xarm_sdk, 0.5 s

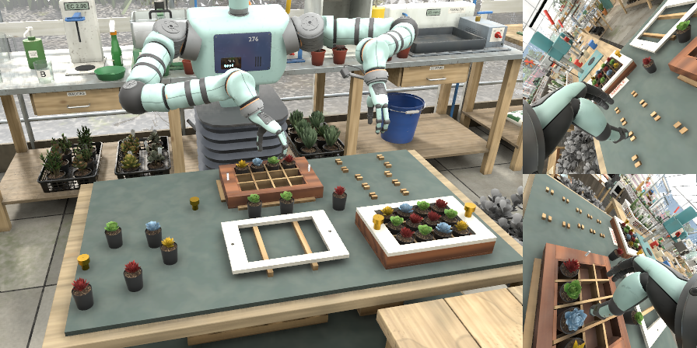R 487 8 118, 0 0 -100, 71 71 0, 59, tips 13 4 105, 18 75 106, 3 75 106. L 500 301 173, 0 0 -100, -100 0 0, 50, tips 13 -8 105, 18 -71 106, 3 -70 105. Base. Camera 1617 -261 699, -85 18 -49, 21 98 0
right.set_servo_cartesian([486.9, 7.8, 118.2, -179.9, -0.1, 135.1])
right.set_gripper_position(621)
right.move_thumb(12.7, 3.8, 104.6)
right.move_index(18.2, 75.2, 105.7)
right.move_middle(3.0, 75.3, 105.6)
left.set_servo_cartesian([500.1, 300.6, 172.9, 179.8, 0.0, -90.3])
left.set_gripper_position(526)
left.move_thumb(12.6, -7.9, 104.7)
left.move_index(18.2, -70.7, 105.9)
left.move_middle(3.1, -70.2, 105.4)
base.move(0.0, 0.0, 0.0)

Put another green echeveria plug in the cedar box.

right.set_servo_cartesian([600.0, -50.4, 109.3, -180.0, -0.1, 135.1])
right.set_gripper_position(617)
right.move_thumb(12.7, 4.1, 104.6)
right.move_index(18.2, 75.1, 105.8)
right.move_middle(3.0, 75.2, 105.6)
left.set_servo_cartesian([500.8, 300.0, 172.7, 179.7, 0.0, -90.3])
left.set_gripper_position(525)
left.move_thumb(12.6, -8.3, 104.7)
left.move_index(18.2, -70.5, 105.9)
left.move_middle(3.1, -70.3, 105.5)
